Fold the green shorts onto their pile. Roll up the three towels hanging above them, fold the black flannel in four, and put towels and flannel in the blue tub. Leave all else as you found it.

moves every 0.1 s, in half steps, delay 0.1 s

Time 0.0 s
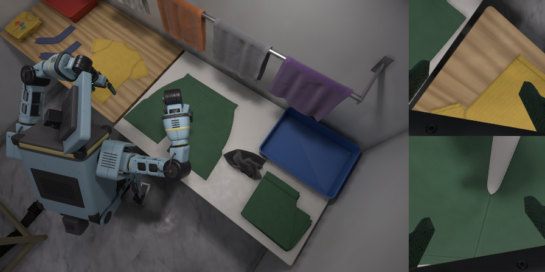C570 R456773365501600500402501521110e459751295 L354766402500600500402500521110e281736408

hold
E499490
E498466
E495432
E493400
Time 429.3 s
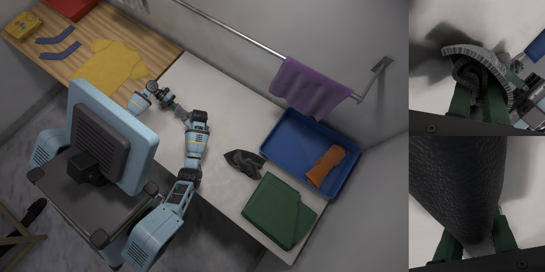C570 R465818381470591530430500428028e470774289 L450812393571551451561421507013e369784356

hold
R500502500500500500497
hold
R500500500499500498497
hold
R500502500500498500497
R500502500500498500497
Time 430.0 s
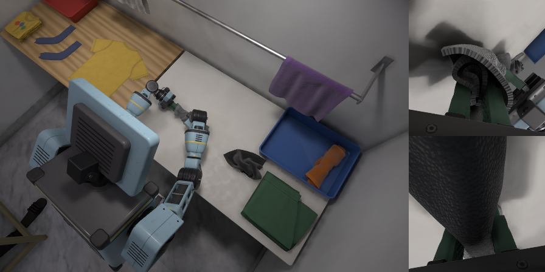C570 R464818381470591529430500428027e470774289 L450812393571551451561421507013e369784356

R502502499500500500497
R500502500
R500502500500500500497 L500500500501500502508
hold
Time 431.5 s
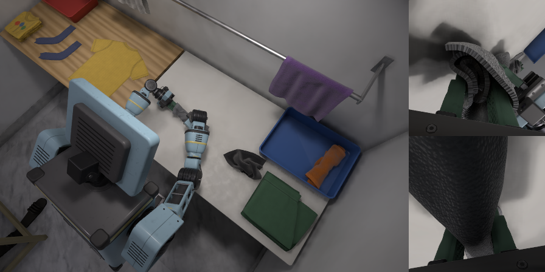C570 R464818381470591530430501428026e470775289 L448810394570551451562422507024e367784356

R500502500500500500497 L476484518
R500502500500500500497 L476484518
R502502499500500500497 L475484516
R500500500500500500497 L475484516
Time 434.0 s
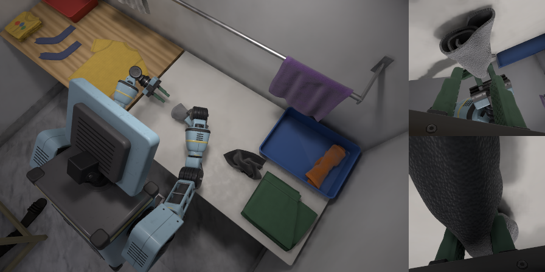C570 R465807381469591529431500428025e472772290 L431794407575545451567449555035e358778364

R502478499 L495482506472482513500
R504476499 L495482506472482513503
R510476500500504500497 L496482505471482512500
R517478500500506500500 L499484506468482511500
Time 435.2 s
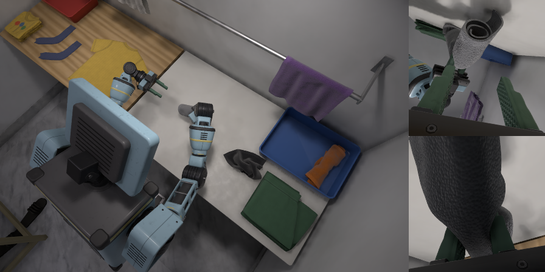C570 R475793380474591533422500437024e476769291 L430783411582533453545515588053e357777366

R522478499500508500497 L500482507467484510500
R519478498500508500497 L502484506468486511505
R522476499500510500497 L502484506470486510500
R522478499500508500497 L502484506470484510500
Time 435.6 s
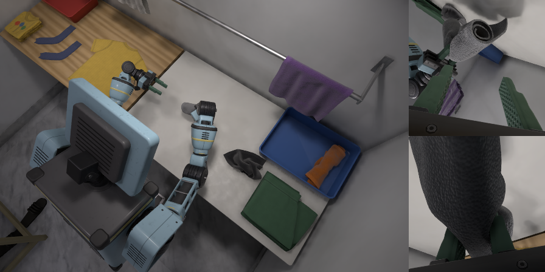C570 R479788380476591534418500442024e477768292 L431779412584529455532539586058e358777365

R520478500500508500497 L500484507468484511500
R522478499500510500497 L500484507467484510504
R530482493500514500497 L504482505467486510500
R539488486500518500497 L507484502466488508503
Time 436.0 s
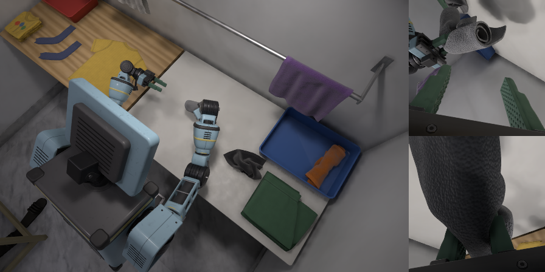C570 R483783380478591536415500448023e479766292 L431776414587526459519560578062e358778365

R544490482500520500497 L507484502465488506500
R544490479500520500497 L506484501465488506500
R543490480500520500497 L504484502466488508500
R544490482500522500497 L504484502466488508504
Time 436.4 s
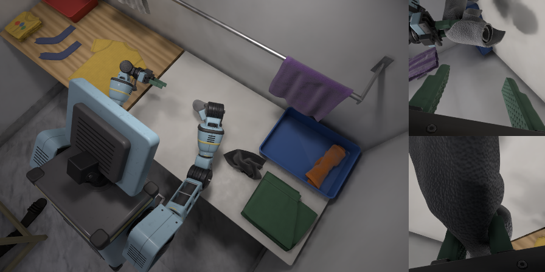C570 R493780376484591539407500462022e483768289 L432772414590520461507581558065e359779364

R542490483500522500497 L505486504465488506500
R544490482497520500497 L505486504465488506500
R543490480497520500497 L507484502465486506500
R543488480500522500497 L506484501465486506505
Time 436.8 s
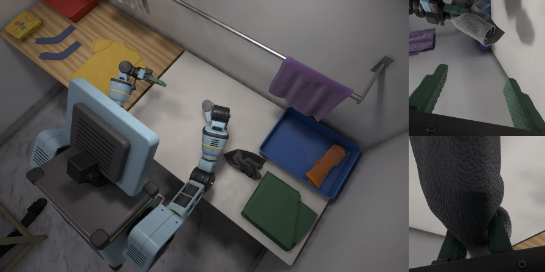C570 R502778372490591541403500475021e485768287 L433769415592516464498593538069e360779363

R543490480500522500497 L504484502465488506500
R544490482500520500497 L505484504466488508500
R544490482500520500497 L505486504466488508500
R544490482500522500497 L505486504465488506504
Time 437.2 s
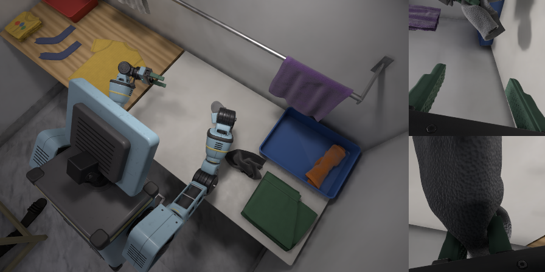C570 R511776368496591542400500491020e488768285 L434765415594513469490599512074e361781362

R543490480500522500497 L505486504465488506500
R543490480500520500497 L505486504465488506500
R543490480499520498497 L505486504465488506500
R543490480499522498497 L506484501465488506504
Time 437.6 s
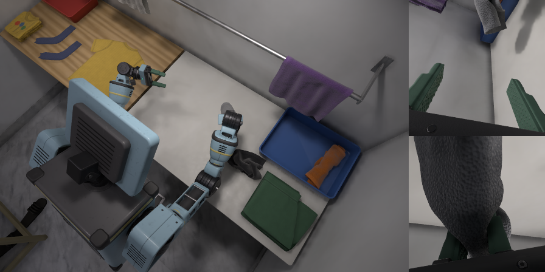C570 R521774363503591542400500508020e492768282 L436762416596511475484597481078e361782360

R544492479500522500497 L507484502464490505500
R545494476500522500497 L508484501465492504503
R545494474500522500497 L511484502464492502500
R544494472500524500497 L511484502464492502500
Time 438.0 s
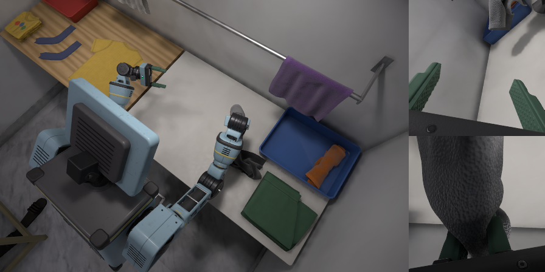C570 R530772359509591541402500522019e494768281 L437759416597509479483589458085e362782359

R544496472500524500497 L511484502466494501500
R544496475499522498497 L511484502466494501504e520500493
R544494475499522498497 L511484502463492500500
R544494472500524500497 L511484502463492500500
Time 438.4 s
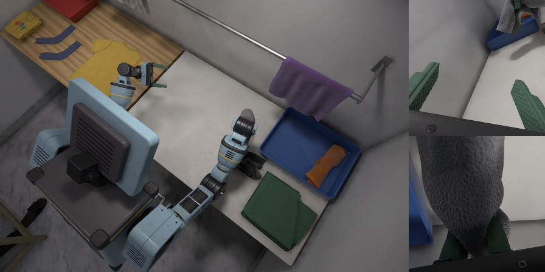C570 R540771352517591538408500540019e498767278 L440755417598504482485572432089e367783358

R544496472500524500497 L511486502464494502500
R542496473500522500497 L511484502466494501505
R544494475500522500497 L511484502466492501500
R544494472500524500497 L510486503464492502500
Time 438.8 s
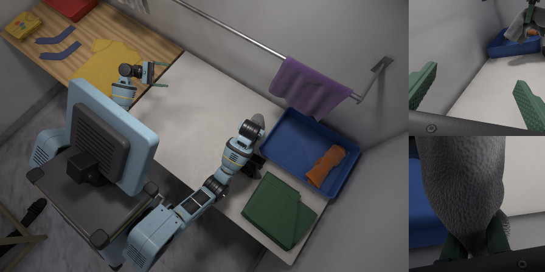C570 R548770347522591536415500553019e500766276 L442752417599502486487554417094e368783357

R544494472499524498497 L511486502464492502500
R542496473499522498497 L511484502464492502504
R544494472500522500497 L511486502464494502500
R544494472500524500497 L510486503466494501500
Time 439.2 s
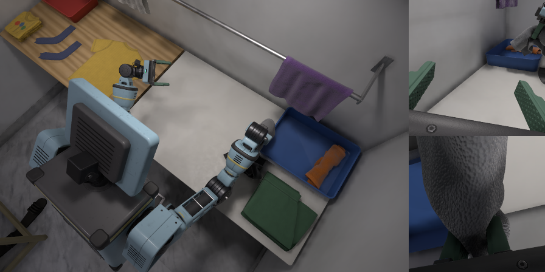C570 R558769341528591531425501566018e503765275 L444749417600501491492529405098e371783355

R542494473500524500497 L510486503463492500500
R541496474500522500500 L510486503466492501500
R525496484502514499497 L506490501480496500500
R508498494 L502496499493500500503
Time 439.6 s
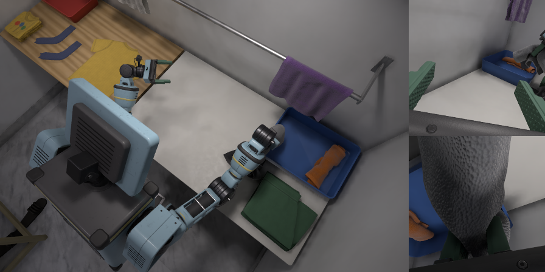C570 R567768335532591527437500578018e506762273 L446746418600500496496503400098e373783355

R500500500499502498497
hold
R498500501500500500500
hold
